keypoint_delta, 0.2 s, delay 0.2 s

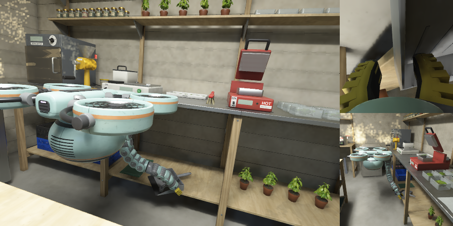R 121 787 1092, 49 77 40, -48 -15 87, 46. Camera 1008, 2 20 98, 100 -8 0

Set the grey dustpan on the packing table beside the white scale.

R500503500497500504501501496
